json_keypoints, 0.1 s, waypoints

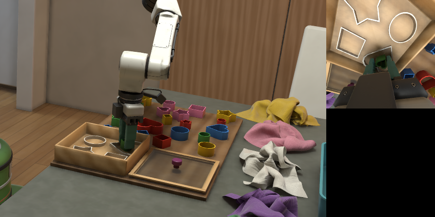R 739 -180 50, 0 1 -100, -75 66 0, 35. Base. Camera 1384 -1466 643, -37 87 -32, 90 42 11
{"arm": {"points": [738.8, -181.0, 170.1, 759.7, -198.3, 50.0, 718.2, -162.2, 50.2]}, "base": [0.0, 0.0, 0.000]}

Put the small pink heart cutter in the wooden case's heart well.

{"arm": {"points": [738.2, -178.2, 192.3, 759.1, -195.5, 72.2, 717.6, -159.3, 72.4]}, "base": [-0.1, 0.0, 0.000]}
